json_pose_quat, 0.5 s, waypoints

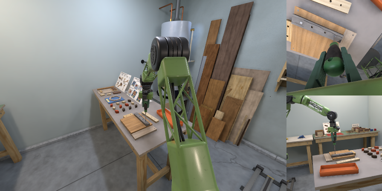R 884 -6 202, 0 0 -100, -50 -86 0, 33. Base. Camera 31 177 670, 91 -17 -38, -19 -98 0
{"arm": {"position": [0.884, -0.006, 0.202], "rotation": [0.001, -0.965, 0.261, 0.001], "gripper": 0.033}, "base": [0.000, 0.000, 0.000]}

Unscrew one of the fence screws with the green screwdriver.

{"arm": {"position": [0.884, -0.006, 0.201], "rotation": [0.001, -0.991, -0.133, 0.002], "gripper": 0.023}}
